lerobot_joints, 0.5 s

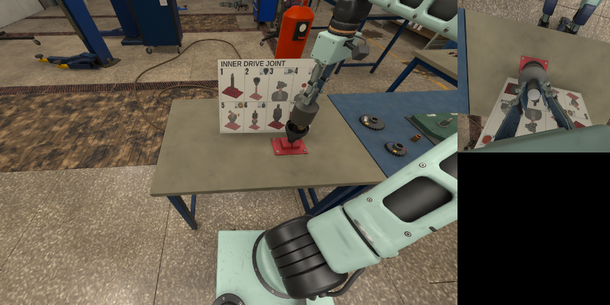R joints 72 45 93 86 -44 95 -12, 480 -144 266, 0 1 -100, -50 87 1, 26. Torso joints 261. Base. Head 0 53. Camera -4 135 589, 61 0 -80, 0 -100 0
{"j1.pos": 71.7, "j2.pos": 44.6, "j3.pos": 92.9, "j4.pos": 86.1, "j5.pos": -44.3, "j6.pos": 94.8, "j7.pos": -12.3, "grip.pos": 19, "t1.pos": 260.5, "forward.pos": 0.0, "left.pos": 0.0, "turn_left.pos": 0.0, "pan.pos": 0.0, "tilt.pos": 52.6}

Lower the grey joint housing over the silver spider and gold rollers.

{"j1.pos": 71.9, "j2.pos": 44.2, "j3.pos": 92.9, "j4.pos": 86.0, "j5.pos": -43.9, "j6.pos": 94.8, "j7.pos": -11.6, "grip.pos": 0, "t1.pos": 261.1, "forward.pos": 0.0, "left.pos": 0.0, "turn_left.pos": 0.0, "pan.pos": 0.0, "tilt.pos": 52.6}
